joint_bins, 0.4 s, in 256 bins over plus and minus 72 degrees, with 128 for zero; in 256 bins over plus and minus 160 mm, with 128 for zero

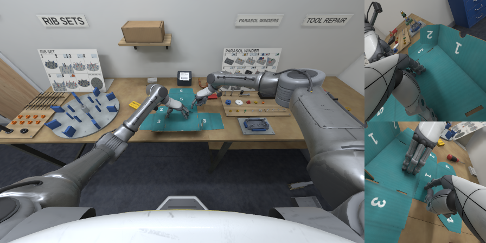R joints 76 39 -89 69 113 -46 -44, 728 -135 26, -4 -13 -99, 21 97 -13, 0, tips 27 85 102, 31 119 131, 6 44 71, -10 41 63. L joints 40 16 -28 84 63 -83 -47, 648 34 11, 2 -3 -100, -1 100 -3, 104, tips 9 11 132, 25 -112 135, 7 -113 135, -11 -113 131. Torso joints 695. Base. Head 0 52. Camera 129 0 622, 62 0 -78, 0 -100 0

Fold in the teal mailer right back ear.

130 134 130 134 128 126 129 0 128 128 128 128 127 128 128 128 128 128 128 128 128 128 128 128 128 128 128 228 128 128 128 128 128 128 128 128 128 128 128 128 128 128 128 128 128 128
